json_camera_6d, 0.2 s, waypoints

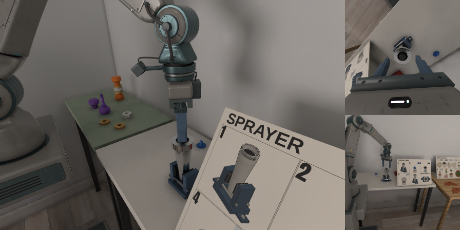R 22 31 479, 6 91 42, 2 -42 91, 72. Base. Camera 411, -6 -91 -42
{"arm": {"position": [0.022, 0.031, 0.479], "rotation": [-0.998, 0.046, 0.040, 0.017, -0.418, 0.908], "gripper": 0.072}, "base": [0.000, 0.000, 0.000]}

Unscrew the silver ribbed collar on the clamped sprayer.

{"arm": {"position": [0.025, 0.055, 0.489], "rotation": [-0.982, -0.024, 0.189, 0.181, -0.421, 0.889], "gripper": 0.072}, "base": [0.000, 0.000, 0.000]}
